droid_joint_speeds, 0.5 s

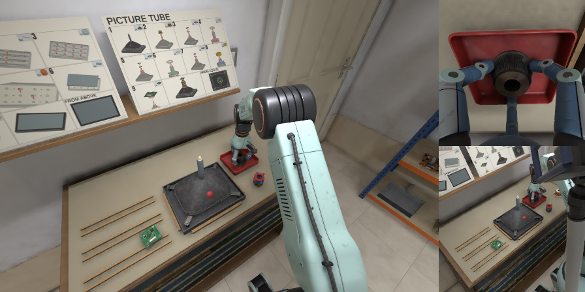R joints 25 39 79 6 52 -87, 513 -245 36, 0 0 -100, 51 86 0, 62, tips 0 -40 146, 34 20 146, -32 19 146. Torso joints 207. Base. Camera 47 165 662, 63 -40 -67, -54 -84 0

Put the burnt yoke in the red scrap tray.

[0.00, -0.03, 0.00, 0.00, 0.03, 0.00, 0.47, 0.000, 0.000, 0.000, 0.000, 0.000, 0.000, -0.006, 0.002, 0.001, 0.000, 0.000, 0.000, 0.000]
